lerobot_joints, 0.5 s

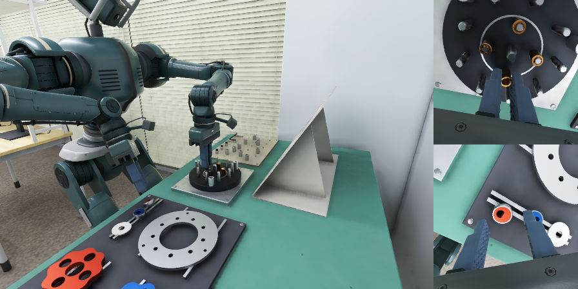R joints 91 59 -116 142 -136 75 48, 355 -202 61, 43 -1 -90, 63 -71 31, 42. L joints 83 14 -95 91 -97 83 78, 433 -2 54, 0 0 -100, 0 -100 0, 12. Torso joints 373. Base. Camera 780 -574 363, -44 82 -35, 89 46 -3
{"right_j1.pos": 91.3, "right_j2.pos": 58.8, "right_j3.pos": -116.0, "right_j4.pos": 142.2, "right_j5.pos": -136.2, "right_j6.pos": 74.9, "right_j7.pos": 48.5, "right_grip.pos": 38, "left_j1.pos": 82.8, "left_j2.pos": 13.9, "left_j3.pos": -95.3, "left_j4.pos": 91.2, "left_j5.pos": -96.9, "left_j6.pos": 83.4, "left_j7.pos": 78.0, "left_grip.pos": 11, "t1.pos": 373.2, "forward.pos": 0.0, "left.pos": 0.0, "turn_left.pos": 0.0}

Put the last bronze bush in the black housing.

{"right_j1.pos": 91.3, "right_j2.pos": 58.8, "right_j3.pos": -116.0, "right_j4.pos": 142.1, "right_j5.pos": -136.2, "right_j6.pos": 74.9, "right_j7.pos": 48.4, "right_grip.pos": 38, "left_j1.pos": 81.9, "left_j2.pos": 13.7, "left_j3.pos": -95.9, "left_j4.pos": 90.7, "left_j5.pos": -97.8, "left_j6.pos": 82.5, "left_j7.pos": 77.8, "left_grip.pos": 0, "t1.pos": 373.2, "forward.pos": 0.0, "left.pos": -0.1, "turn_left.pos": 0.0}
